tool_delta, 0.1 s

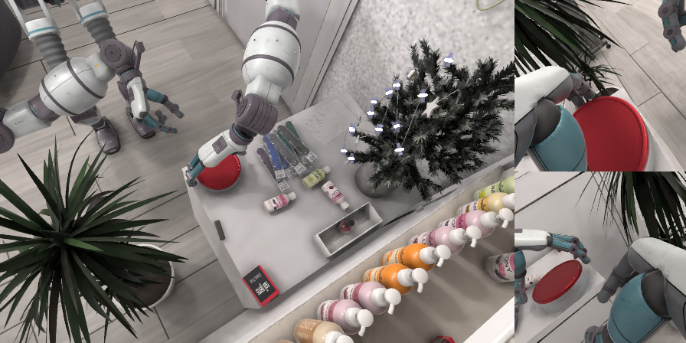R -161 878 532, 84 51 -20, -23 0 -97, 21, tips 21 29 153, 22 87 155, 9 54 93. L -21 886 391, 7 100 1, 86 -7 51, 119, tips 22 29 143, 30 -145 144, 6 -145 145. Camera 932, 10 91 39, 99 -11 0

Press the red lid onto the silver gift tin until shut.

R500500500500500500501t500500500i500500500m500500500 L500501487501501500500t500500500i500500500m500500500
